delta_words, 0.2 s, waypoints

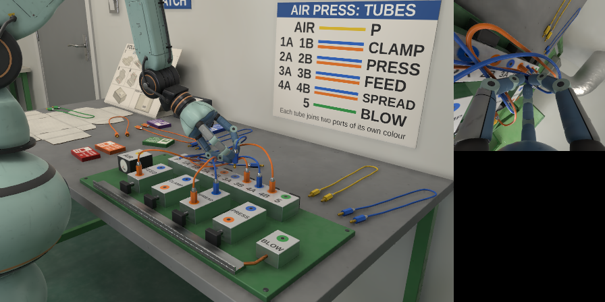R 12 311 852, 69 59 -41, 46 -81 -37, 9, tips 0 -17 146, 10 1 144, -10 2 145. Base. Camera 406, 0 34 94, 100 0 0

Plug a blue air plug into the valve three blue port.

R down 8 away 2 tipaway 0 close 9i485498491m513499494 B500500500
